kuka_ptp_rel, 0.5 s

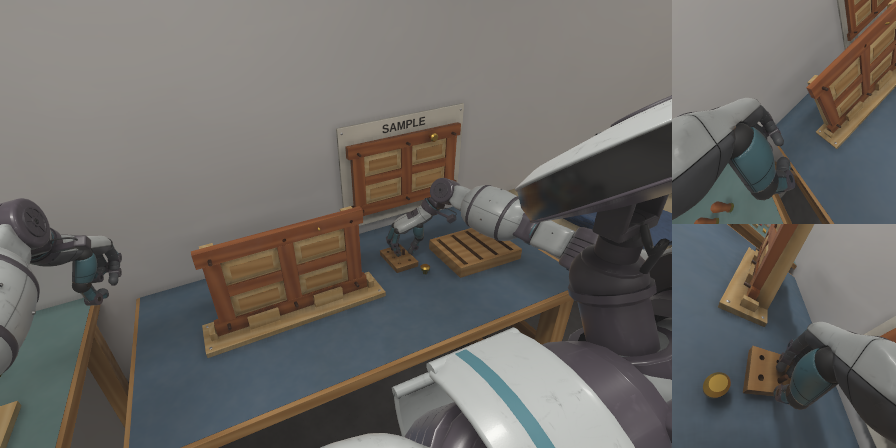R joints 85 33 -48 65 86 -66 -55, 910 -209 841, 12 4 -99, 37 93 8, 24, tips 21 36 154, 34 80 155, 9 80 155. L joints 148 83 -109 89 100 -64 -12, 700 619 1133, 1 0 -100, -96 29 -1, 12, tips 24 -36 133, 26 -81 135, 9 -55 93. Torso joints 430. Base. Camera -65 370 1610, 82 -28 -50, -37 -93 -9

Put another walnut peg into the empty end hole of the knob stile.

R: GRIP(7.1)
R: SET_thumb({thumb_x 0.0, thumb_y 7.2, thumb_z -0.4})
R: SET_index({index_x 0.1, index_y -8.5, index_z 0.1})
R: SET_middle({middle_x 0.0, middle_y -8.5, middle_z 0.1})
L: GRIP(11.3)
